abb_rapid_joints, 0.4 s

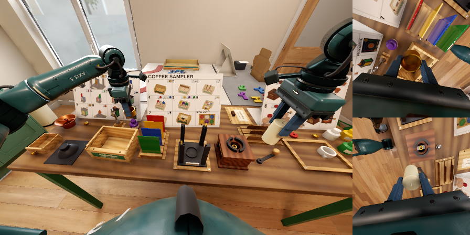R joints 98 64 -73 118 -75 109 -33, 373 -272 263, 1 0 -100, 100 0 1, 39. L joints 87 44 -74 91 -92 104 -29, 503 238 194, 0 1 -100, -96 -27 0, 46. Torso joints 384. Base. Camera 114 6 500, 76 5 -65, 7 -100 0
T_ROB_R: MoveAbsJ [97.8,63.5,-72.8,117.5,-75.3,109.3,-33.1], vmax, fine, tool0;
T_ROB_R: g_MoveTo 38.5;
T_ROB_L: MoveAbsJ [87.0,44.4,-74.2,90.7,-92.3,103.9,-28.6], vmax, fine, tool0;
T_ROB_L: g_MoveTo 46.4;
Set_torso [383.8];
Set_base [0.0,0.0,0.0];

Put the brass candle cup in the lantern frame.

T_ROB_R: MoveAbsJ [97.6,63.6,-72.9,117.7,-75.5,109.1,-33.1], vmax, fine, tool0;
T_ROB_R: g_MoveTo 0.5;
T_ROB_L: MoveAbsJ [89.1,34.6,-77.7,95.7,-89.6,101.9,-18.9], vmax, fine, tool0;
T_ROB_L: g_MoveTo 36.6;
Set_torso [385.3];
Set_base [-0.1,-0.3,0.0];
